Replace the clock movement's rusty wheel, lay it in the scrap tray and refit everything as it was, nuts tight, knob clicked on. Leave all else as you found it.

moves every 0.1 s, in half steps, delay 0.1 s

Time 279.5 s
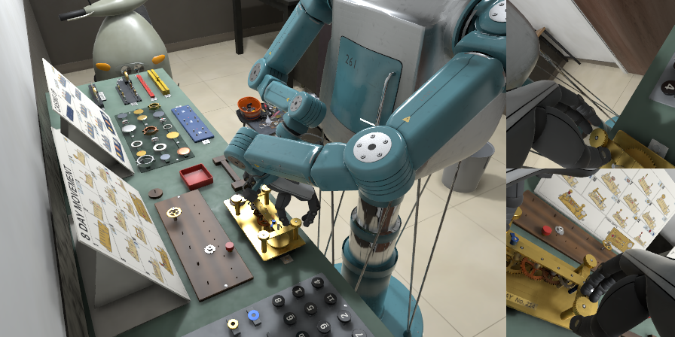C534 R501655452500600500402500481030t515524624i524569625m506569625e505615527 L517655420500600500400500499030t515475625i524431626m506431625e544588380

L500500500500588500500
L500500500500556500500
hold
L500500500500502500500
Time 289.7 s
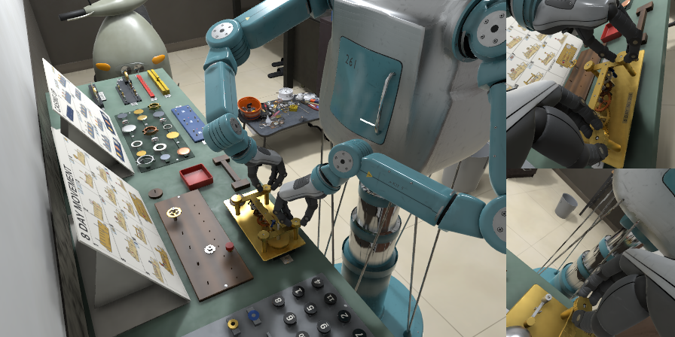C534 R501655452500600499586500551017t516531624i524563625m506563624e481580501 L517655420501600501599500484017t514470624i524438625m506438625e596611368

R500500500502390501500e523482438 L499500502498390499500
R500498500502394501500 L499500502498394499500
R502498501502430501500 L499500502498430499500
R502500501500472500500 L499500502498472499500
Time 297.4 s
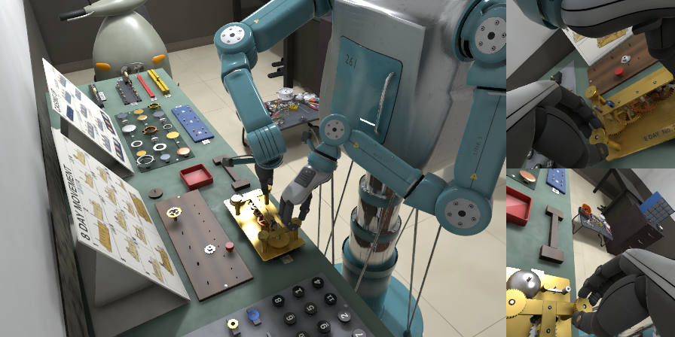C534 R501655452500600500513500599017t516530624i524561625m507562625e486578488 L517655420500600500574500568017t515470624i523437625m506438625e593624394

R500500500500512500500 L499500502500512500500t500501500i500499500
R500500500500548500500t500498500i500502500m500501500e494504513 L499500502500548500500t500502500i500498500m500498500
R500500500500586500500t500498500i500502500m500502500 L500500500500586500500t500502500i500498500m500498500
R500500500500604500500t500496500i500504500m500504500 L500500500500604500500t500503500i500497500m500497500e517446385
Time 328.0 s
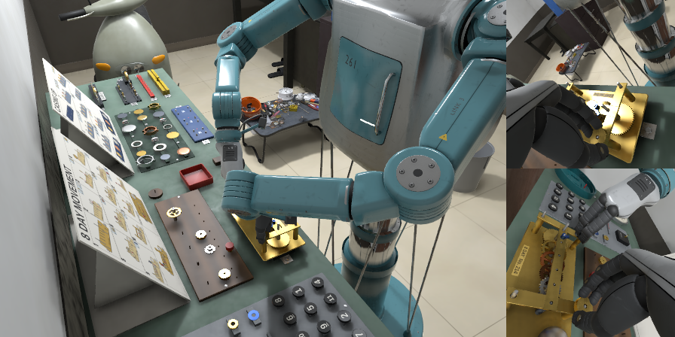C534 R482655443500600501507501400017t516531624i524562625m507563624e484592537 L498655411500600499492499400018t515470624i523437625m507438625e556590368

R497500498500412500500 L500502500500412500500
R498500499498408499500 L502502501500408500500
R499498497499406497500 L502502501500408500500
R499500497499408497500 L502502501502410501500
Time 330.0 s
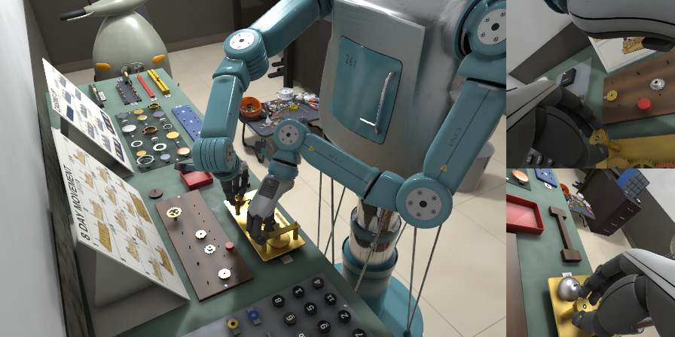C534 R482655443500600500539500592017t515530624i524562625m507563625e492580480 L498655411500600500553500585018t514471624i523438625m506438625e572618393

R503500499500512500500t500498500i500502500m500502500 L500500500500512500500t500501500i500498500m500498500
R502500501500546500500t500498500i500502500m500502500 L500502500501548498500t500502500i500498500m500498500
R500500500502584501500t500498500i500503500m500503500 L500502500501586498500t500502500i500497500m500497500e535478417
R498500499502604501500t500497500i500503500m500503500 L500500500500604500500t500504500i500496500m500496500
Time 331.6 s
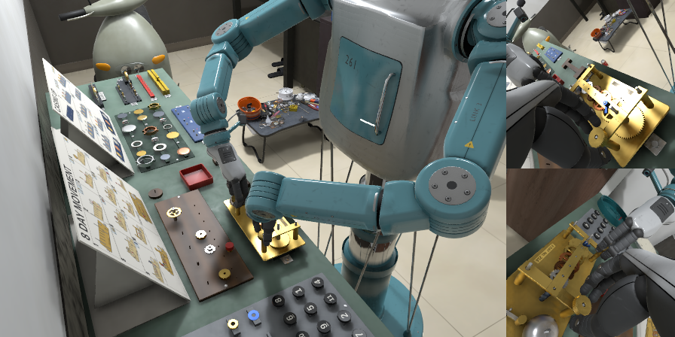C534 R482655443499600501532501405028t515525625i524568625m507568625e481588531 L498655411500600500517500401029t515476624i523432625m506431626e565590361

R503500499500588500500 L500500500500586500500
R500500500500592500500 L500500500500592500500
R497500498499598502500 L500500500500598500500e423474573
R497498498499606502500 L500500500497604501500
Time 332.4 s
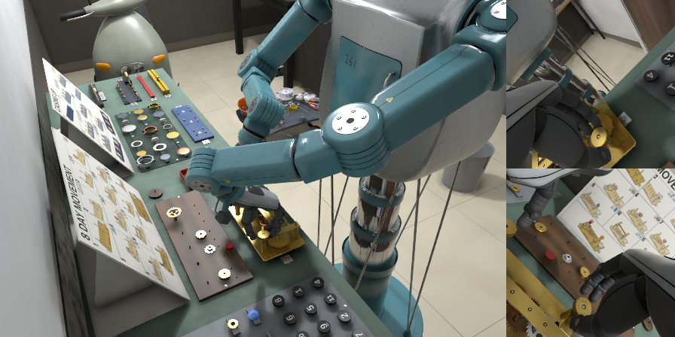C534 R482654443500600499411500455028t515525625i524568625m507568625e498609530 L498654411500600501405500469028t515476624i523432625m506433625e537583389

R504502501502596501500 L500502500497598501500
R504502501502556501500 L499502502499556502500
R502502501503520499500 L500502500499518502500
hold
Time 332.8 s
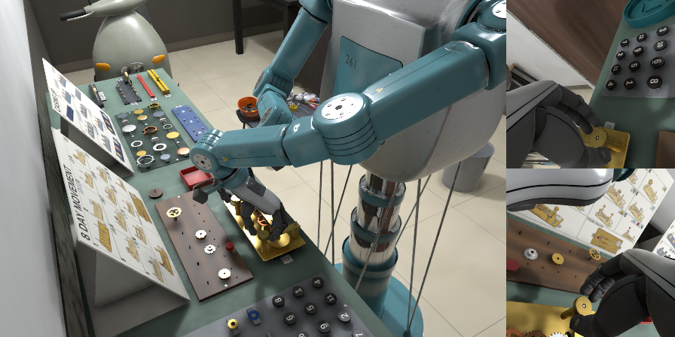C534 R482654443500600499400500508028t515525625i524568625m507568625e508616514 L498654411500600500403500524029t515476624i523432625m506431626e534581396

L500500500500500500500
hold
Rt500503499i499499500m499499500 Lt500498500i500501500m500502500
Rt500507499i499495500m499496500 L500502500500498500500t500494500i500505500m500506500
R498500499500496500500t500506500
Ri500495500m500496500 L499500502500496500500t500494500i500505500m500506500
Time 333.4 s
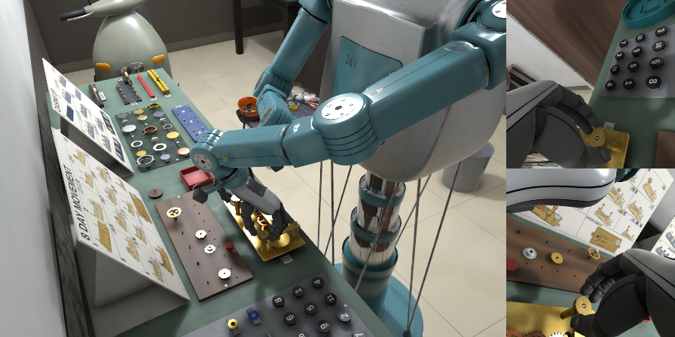C534 R482654443500600500400500508025t516527624i524567625m506567625e508616514 L498655411500600500403500524026t515474625i523433625m506433626e534581395

R500500500500496500500t500498500i500496500m500496500 L499500502500496500500t500499500i501500500m500501500
R500500500500496500500t500502499i500499500m501500500 L500500500500496500500t501495498i500502499m500502498
R500500500500494500500t500507498i500498499m500499499 L500500500500494500500t501491497i499504498m500504497
R500500500500466500500t501512497i499496498m500497498e477488533 L500500500500466500500t501489496i499505498m500505497
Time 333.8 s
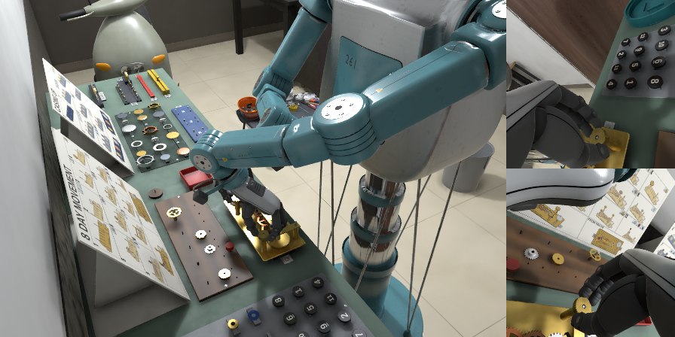C534 R482654443500600500400500505020t515528624i524563626m506563625e508616514 L498655411500600500402500521020t515471625i524436625m506437626e534581395

R498500499500424500500t501512497i499495498 L500500500500424500500t501490497
R497500501500400500500m500496499 L500500500500400500500i499505499
R497500501500392500500e443450585 L500498500500392500500t502490498
R500500500498390499500t500511497 L500498500500392500500m499504499e542514422
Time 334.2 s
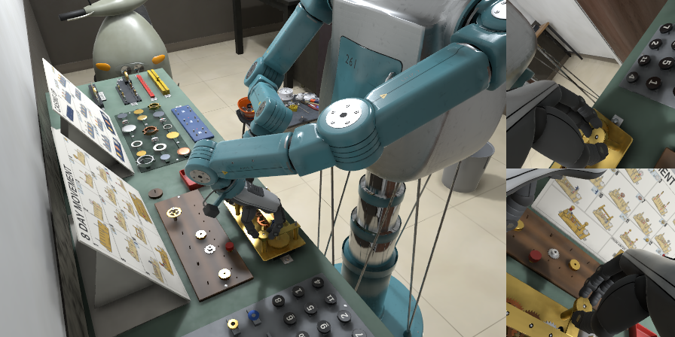C534 R482655443500600500408500461017t516530624i523562625m506563624e501612526 L498655411500600500403500475017t514469624i524437625m507438624e536583392

R500500500498390499500t499511497 L500500500500392500500
R500500500499394497500 L500500500500396500500
R500500500499400497500 L502498501500402500500
R500500500498406499500 L502500501503408499500e573514434
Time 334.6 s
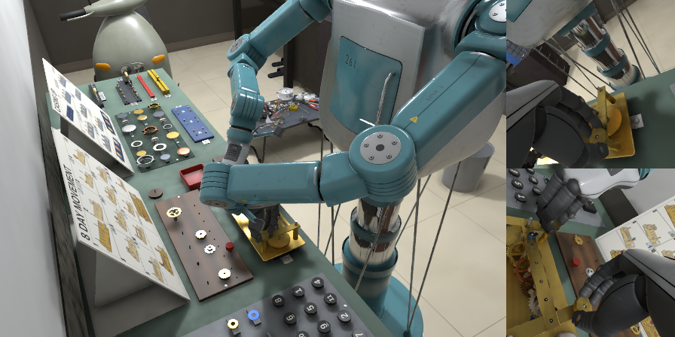C534 R482655443500600501463501407017t516531624i523563625m506563625e489599537 L498655411500600499449499414017t515469624i524437625m506438624e547587375

R498500499498412499500 L500500500503412499500
R498500499498416499500 L500500500500414500500
R498500499500414500500 L500500500500414500500
R498500499500408500500 L500500500500410500500
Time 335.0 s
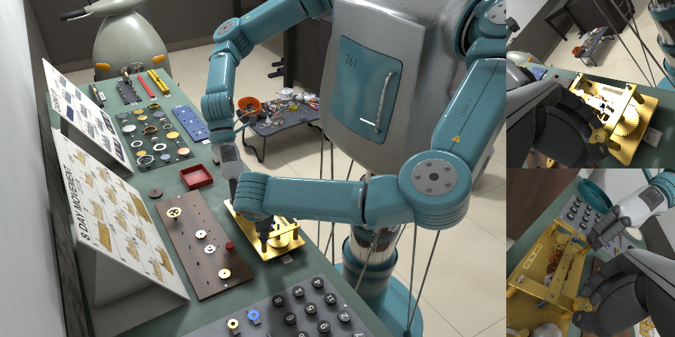C534 R482655443500600500527501404017t516531624i523563625m506563625e481588534 L498655411500600499512499401017t515470624i524437625m506438624e561590363

R498500499499406497500 L502500501500408500500
R501500498499408497500e497494413 L502500501502408501500e554520486
R501500498500408500500 L501500503502408501500
R501500498502404501500 L501500503502406501500
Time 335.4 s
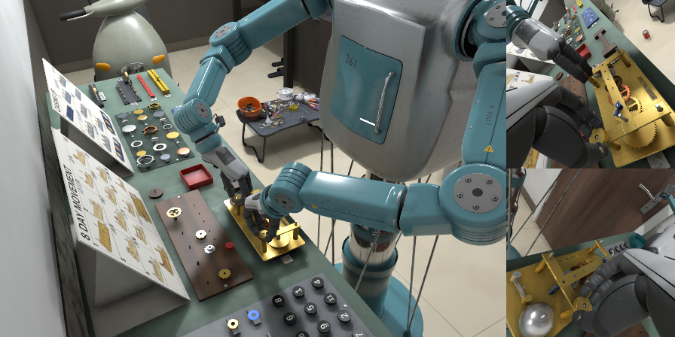C534 R482655443500600500580500440017t516531624i524563625m506563625e480587519 L498655411501600499570499428017t514469624i524437625m506438625e574592357

R501500498502400501500 L499500502500402500500
R501500498502396501500 L499500502500396500500
R503500499502394501500 L499500502500392500500
R503500499503392499500 L497500501500390500500
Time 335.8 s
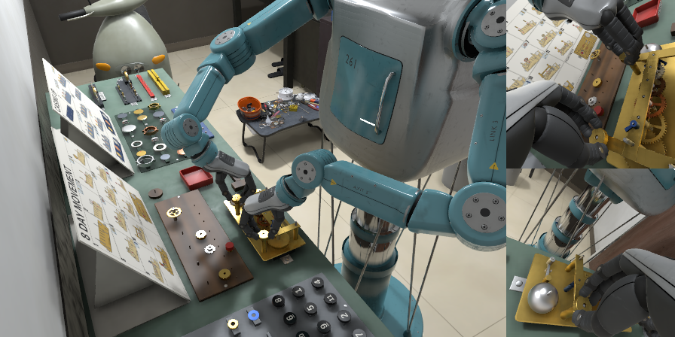C534 R482655443500600499600500507017t516532624i524563625m506563625e484584498 L498655411501600500600499491017t514469624i524437625m506438625e580603364

R503500499503390499500t498509498i499494499e539480420 L497500501500390500500e468556592
R502500501502390501500 L497500501498390499500
R502500501502394501500 L499500502498394499500
R500500500502430501500 L499500502497430498500t503488497m501502500
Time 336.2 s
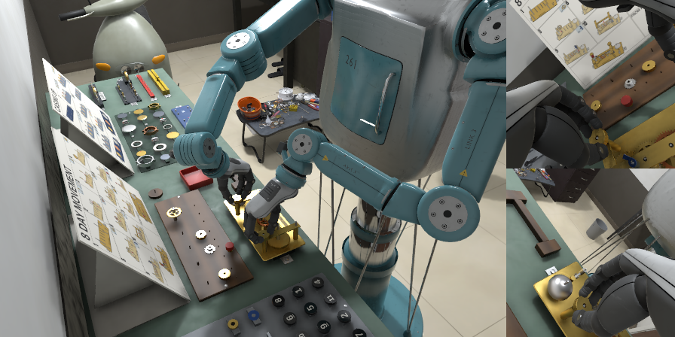C534 R482654443500600499565500576017t516531624i524563625m506563625e491581482 L498655411500600501577499564017t514470624i523437625m506439624e576615382

R500500500502472501500 L500500500497470498500
R503500499502494501500 L500500500
Rt499508498i500496499
Rt499506498i500497499m500498499
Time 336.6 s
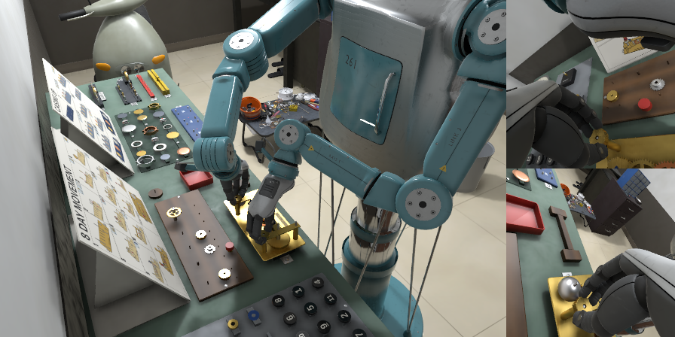C534 R482654443500600500539500592017t515531624i524563625m506563625e492580480 L498654411499600500553500585017t513470624i523437625m507438625e572618391

R500500500t500504499i500498499m500499499 Lt502494498i500503499m500502499
R500500500500502500500t500501500i499500500m500499500 L500500500501502498500t500499500i500501500m500501500
R500500500500504500500t500499500i499501500m500501500 L500500500501504498500t500501500i500499500m500499500
R500500500500504500500t500499500i499502500m500502500 L499500502499506497500t500501500i500498500m500498500
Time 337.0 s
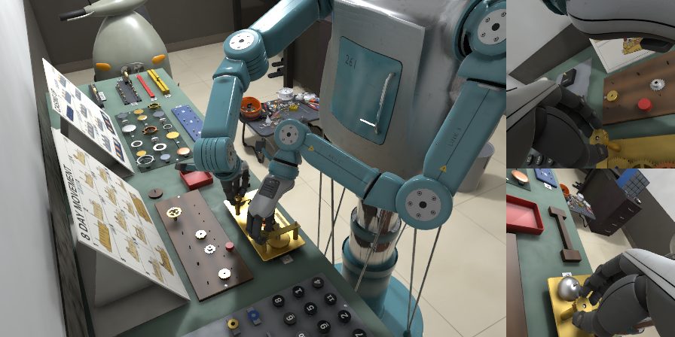C534 R482654443500600500540500592019t515530624i524563625m506564625e492580480 L498654411499600500553500585019t513471624i524437625m507438625e572618391

R500500500500524500500t500498500i500502500m500502500 L499502502499524497500t500502500i500497500m500497500e505490475
R500500500500564500500t500497500i500503500m500503500 L500502500501564498500t500502500i500497500m500497500
R500500500500594500500t500496500i500503500m500503500 L501500498500594500500t500504500i500497500m500495500
R500500500500606500500i500503500 L503500499500606500500e540456401
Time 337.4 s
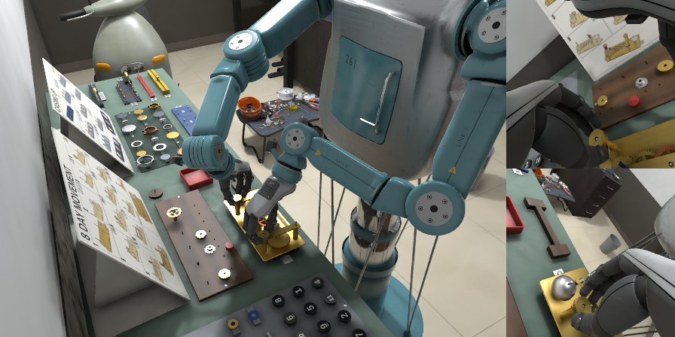C534 R482654442500600500566500575024t515527625i523566625m506566625e492581481 L498655411500600500577500564024t513473624i524434625m507434625e574616385

R499500502500608500500 L502502501501610498500t501502500
R499500502500608500500 L500500500501610498500i500499500
R499500502500606500500m500501500e464520604 L500500500503608499500t502500500
R500500500500602500500 L500500500503604499500i500499500
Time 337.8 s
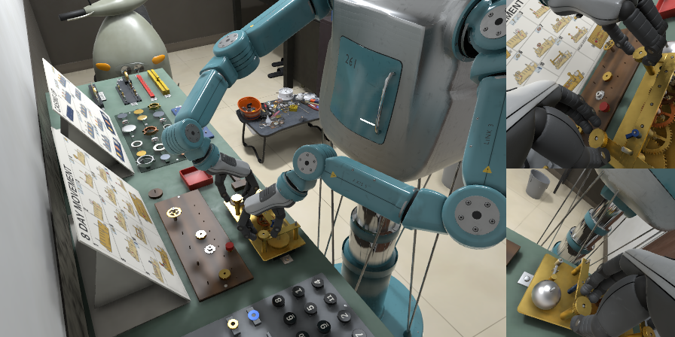C534 R482654443500600500600500506028t515525624i523569625m506568625e485585495 L498655411501600499600499490029t514476624i524432625m507431625e580605366

R500500500498598499500 L501500498503598499500
R502500501498594499500e490512602 L499500497502592501500e456436472
R501500503497590501500 L498500496500590500500
R499500502499588502500 L497498498500590500500
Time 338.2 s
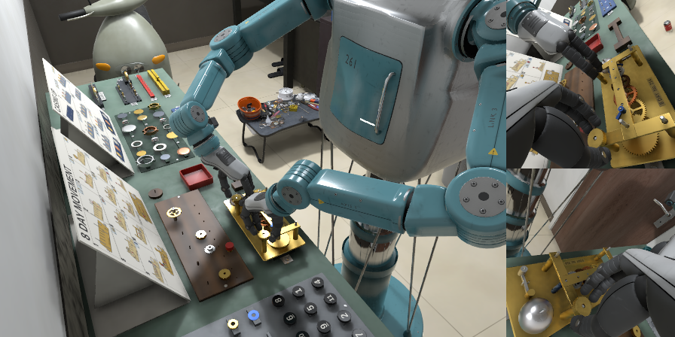C534 R482654443500600501580500440029t515525624i523569625m506569625e481588517 L498655411500600499570499428029t515475624i524432625m507431625e574592357

R500502500500592500500 L497498501501592498500
R502502501500592500500 L499498502503592499500
R503500502498588499500e513514551 L499498502503590499500
R503498499498584499500 L501500503500586500500
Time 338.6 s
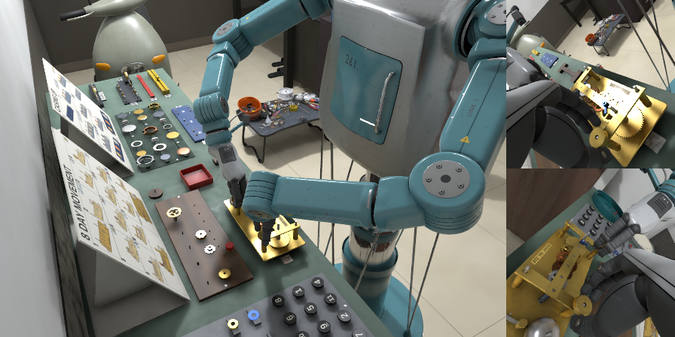C534 R482655443499600501526501403029t515525624i523569625m506569625e482588532 L498655411500600500511500401030t515475624i524432625m507431625e563588361

R501500498500588500500 L500500500500588500500
R498500499500596500500 L500500500500594500500
R498500499499602502500 L500500500500600500500e424474578
R498500499499606502500 L500500500499606502500
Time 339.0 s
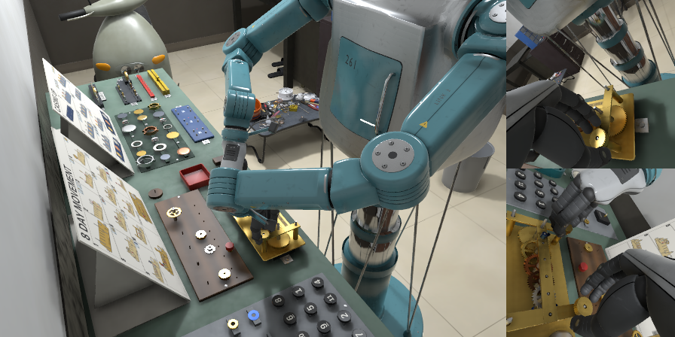C534 R482654443501600501462501408029t515525624i523569625m506569625e488597538 L498655411500600501447501415030t515475624i524432625m507431625e548587373

R498500499499610502500 L498500499499608502500
R498500499502610501500 L498502499497610501500
R500500500502610501500 L499502497497610501500
R502502501502610501500e554538401 L502502497497610501500
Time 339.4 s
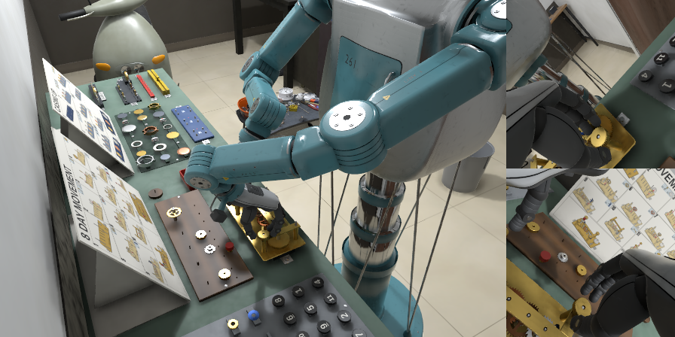C534 R482654442501600499408500462029t515525624i523569625m506569625e499610528 L498654411501600501403501478029t515475624i524432625m506432625e536582391

R504502501504582501500 L501500498497582501500
R503500499504540501500 L500502500499538502500
hold
L500500500500500500500
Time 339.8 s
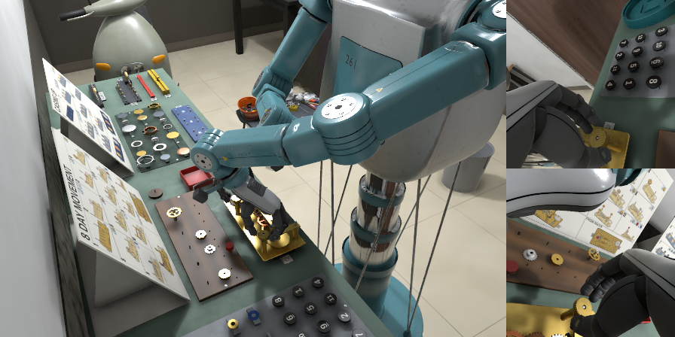C534 R482654442500600500400500509029t515525624i523569625m506569625e507616514 L498654411500600500403500524029t515475624i524432625m507431625e534581395

L500500500
hold
hold
R500502500500498500500t500504500i500497500m500498500 L500500500500498500500t500496500i500502500m500503500
R500502500500496500500t500506500i500495500m500496500 L500500500500496500500t500495500i500504500m500505500
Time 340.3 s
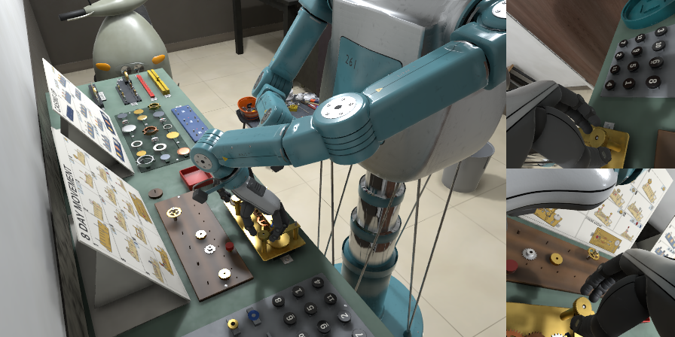C534 R482654443500600500400500508029t515525624i523569625m506569625e507616513 L498654411500600500403500524029t515475624i524432625m507431625e534581395

R502502501500496500500i500495500 L500500500500496500500t500495500m500505500
R500500500500496500500t500502500i500495500m500496500 L500500500500496500500t500495500i500504500m500505500
R499500502500496500500t500499500i500496500m500496501 L500500500500496500500t500501500i500504500m500504500
R499500502500490500500m500496501 L500500500500488500500t500499500i500502501m500501500
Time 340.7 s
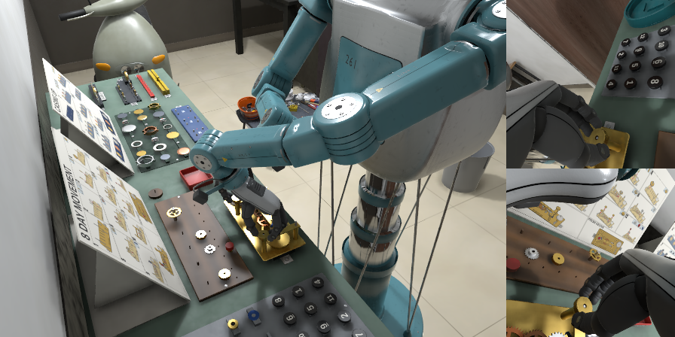C534 R482654443500600500400500505020t515529625i524563626m506564625e507616514 L498654411500600500402500521020t515471625i524436625m507436626e534581395

R500500500500454500500t500505499i500499500m500500499 L500500500500454500500t500495499i500500499m500502499
R500500500500414500500t500510498i500498499m500500499 L499502502500416500500t501489497i499501499m500504498e511506481
R500500500498396499500t500508498 L500502500500396500500t501487496i499503498m499506497
R498500499499392497500t500507498i499495498m500498499e442446584 L500500500500392500500t502489497i499505499
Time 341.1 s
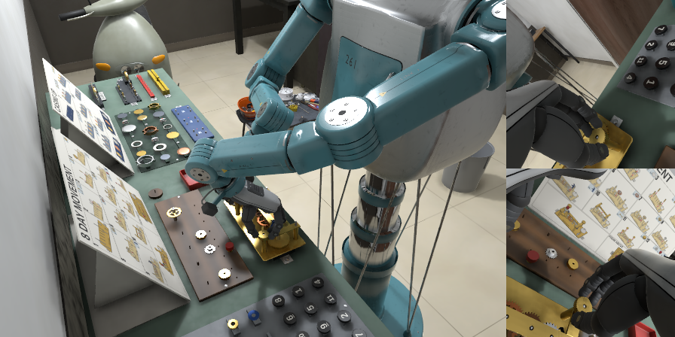C534 R482655443500600501407500464018t516530624i524563626m506563625e503613522 L498655411500600500402500479018t514469624i524436625m507437625e535582394

R498500499501392498500t500507498 L501500498500392500500t502489497i499506498m499506498
R499500502498392499500t500508498i499494498m500497499 L502500501500394500500e560518413
R499500502498396499500t500510497 L502500501500398500500m500504499
R500500500499402497500t500511497m500497499 L500500500502402501500i499505499
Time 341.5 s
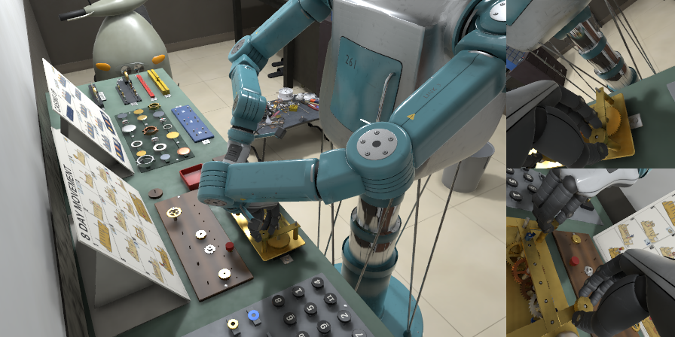C534 R482655443500600501459501409017t516531624i524562625m506563625e491602537 L498655411500600499445499416017t514469624i524437625m506439625e544585378

R498498499499408497500i499494498 L500500500502408501500
R498498499498414499500e461442473 L502500501502414501500e569506443
R498498499498416499500 L502500501501416498500
R498498499500412500500 L500500500501412498500
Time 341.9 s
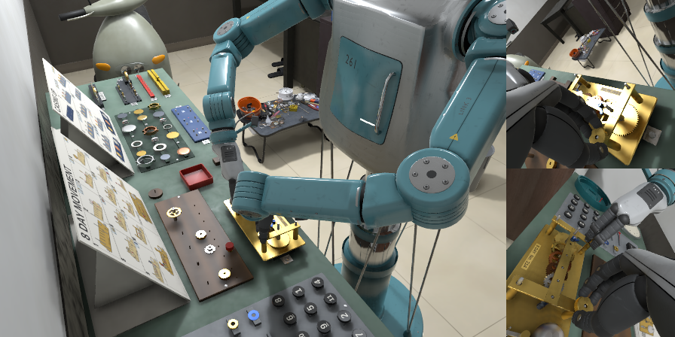C534 R482655443499600501524501403016t516531624i524562625m506563625e482588535 L498655411500600499508499400017t514469624i524437625m506438625e559588364

R498498499498408499500 L500500500500408500500
R499498497499408497500 L502500501500408500500e556510476
R499498497501410498500 L502500501502412501500
R501498498500408500500 L501500503502412501500
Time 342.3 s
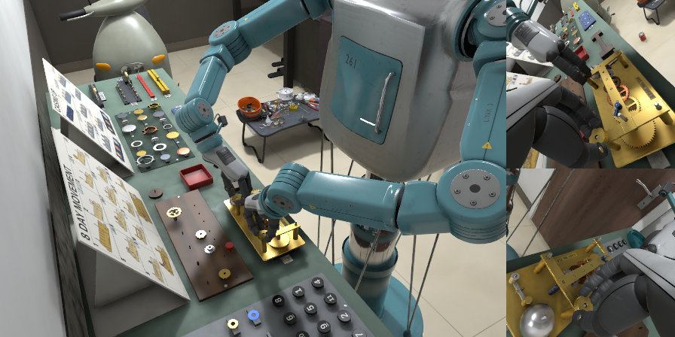C534 R482655443500600500578500437016t516531624i524562625m506563625e480587523 L498655411501600499567499426017t514469624i524437625m506438625e571589357

R501498498500406500500 L501502503500408500500
R501498498500402500500 L499500502500400500500
R501498498502396501500e527478387 L499500502500394500500
R503498499502392501500t498509497 L499500502500392500500
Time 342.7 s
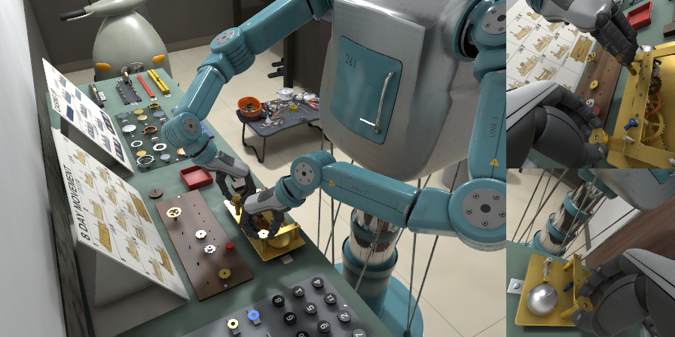C534 R482655443500600499600500501016t516531624i524563625m506563625e483585503 L498655411501600500599499485017t513469624i524437625m506438625e579599360

R503498499502390501500 L497500501500390500500t504489497i499506498
R503498499502390501500 L497500501498390499500
R503498499502390501500 L497500501498390499500e455544600
R503498499503400499500 L499500502498400499500
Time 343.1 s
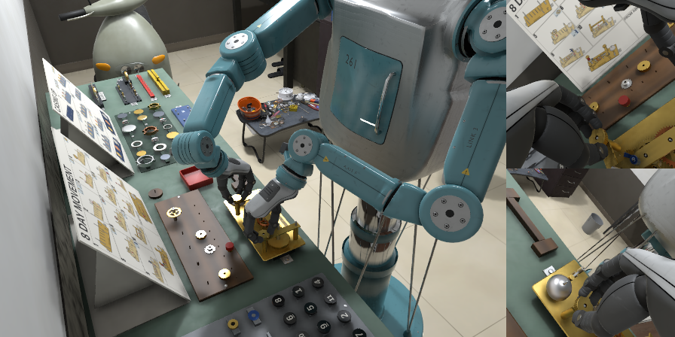C534 R482655443500600499570501572017t516531624i524562625m506563625e490582484 L498655411500600501580499559017t514470624i523437625m506439625e576612376

R502498501503438499500 L499500502498438499500
R502498501502476501500 L499500502498476499500
hold
L500500500
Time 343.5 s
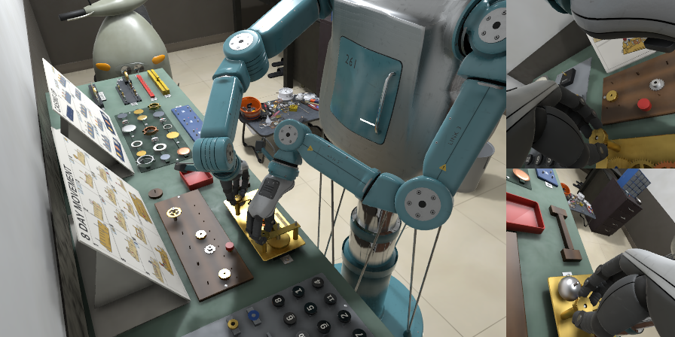C534 R482655443501600499538500592017t516531624i524562625m506563625e492580480 L498655411499600501553500585017t514470624i523438625m506439625e571616389

Li499504499
R503498499502502501500t499505499i499497499m500499499 Lt502494499i500502500m500502500
Rt500499500i500501500m500501500 L499500502499502497500t500501500i500500499m500499500
R500498500500504500500 L499500502499504497500i500499500
R500498500500504500500t500498500i500502500m500502500 L500500500499506497500t500502500i500498500m500498500
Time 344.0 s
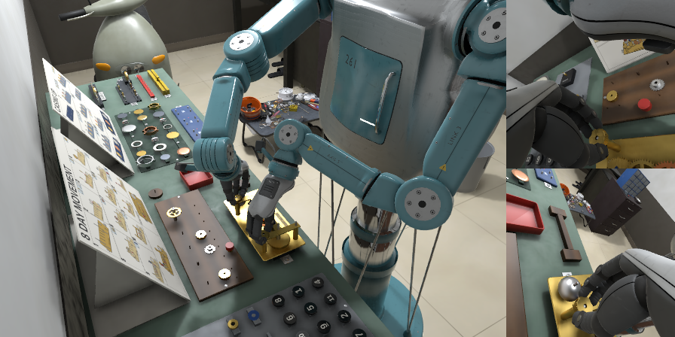C534 R482655443500600500539500592018t516530624i524563625m506563625e492580480 L498654411499600500553500585018t514470624i524437625m506438625e571616389

R500498500500532500500t500498500i500502500m500502500 L500500500498532499500t500502500i500498500m500498500
R500500500502572501500t500497500i500503500m500503500 L500502500500572500500t500503500i500497500m500496500e528478432
R500502500502598501500t500498500 L500502500501598498500i500498500
R502502501500608500500t500498500i500503500m500502500 L503500499501608498500t501502500m500496500
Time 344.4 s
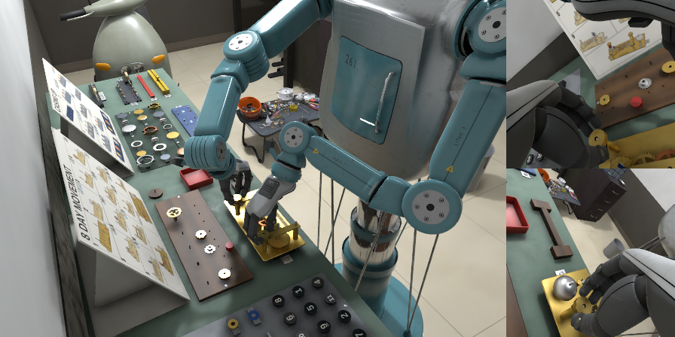C534 R482654443500600500561500579023t515527624i524565625m506566625e492581481 L498654411500600500573500568023t513473624i524435625m506435625e573614382

R499500502500608500500m500502500e460514579 L502500501501610498500i500499500e528442410
R499500502500608500500 L502502501500610500500
R500500500498606499500t500499500 L501500498501606498500i500498501
R500500500498602499500e474518611 L501500498501602498500t501500500
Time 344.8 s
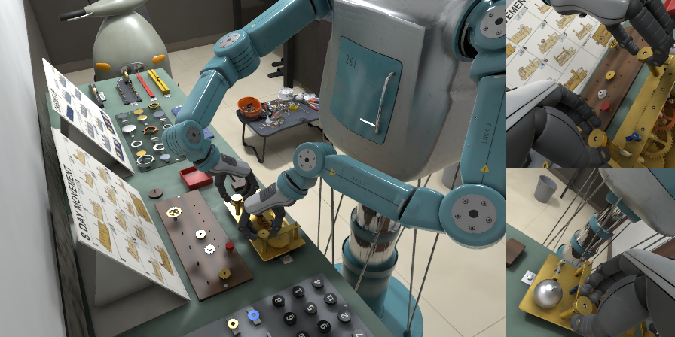C534 R482655443499600501599501512027t515526624i524568625m506568625e485585496 L498655411500600499600500496028t514475624i524433625m506431625e579603364

R500498500498596499500 L498500499503596499500m501500500
R502500501500590500500 L498500496503590499500
R502500501500586500500 L498498496503586499500e450452495
R502500501499586502500 L498500499501586498500
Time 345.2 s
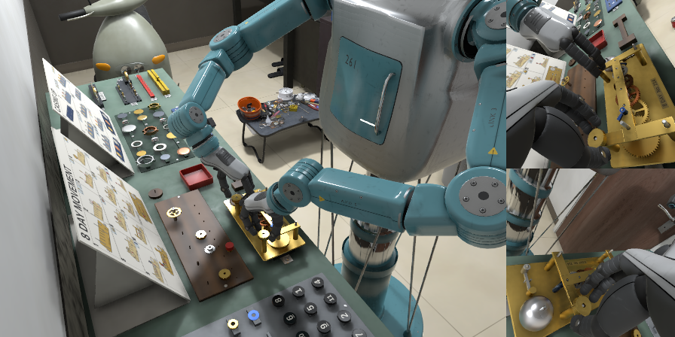C534 R482654443500600501583501444028t515525624i524568625m506569625e481588518 L498655411501600499573499432029t515475624i524431626m506431625e573590356

R501502503499590502500 L497498501500590500500
R501502503498592499500 L499498502502592501500
R503500499498588499500 L499498502502590501500
R503500499498584499500 L500500500500586500500
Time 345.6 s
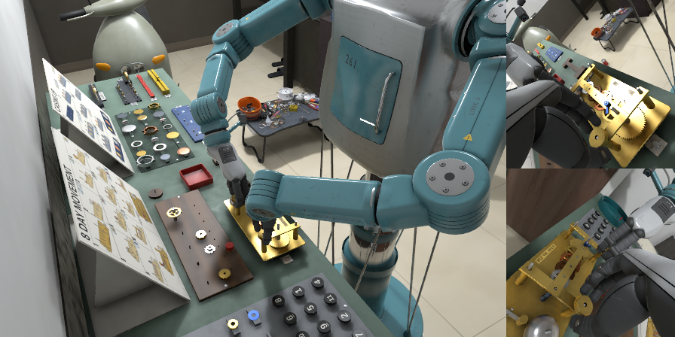C534 R482655443499600501532501405028t515525624i524568625m506569625e482589533 L498655411500600500518500402029t515475624i524431626m507431625e562587361

R501500498500588500500e536548522 L500500500500590500500
R498500499500596500500 L500500500500596500500
R497500498499604502500 L500500500498602499500
R496500499499608502500 L500500500497606501500
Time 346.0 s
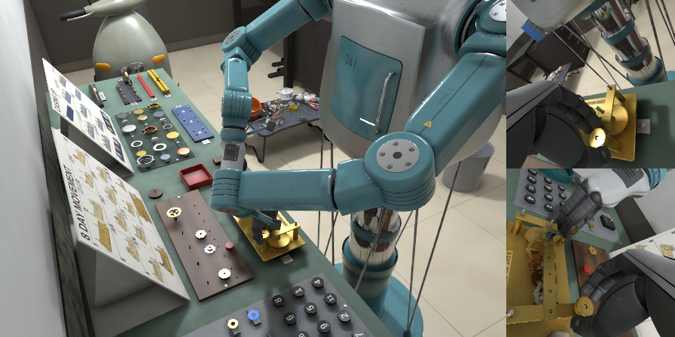C534 R483655443501600501469501405028t515525624i524568625m506569625e488597538 L498654411500600501453501412029t515475624i524431626m507431625e548586373

R498500499499610502500 L500500500499608502500e441476581
R500500500502610501500e553556424 L500502500499608502500
R500500500502610501500 L501502496497608501500
R500500500502610501500 L501502498497608501500m500497501
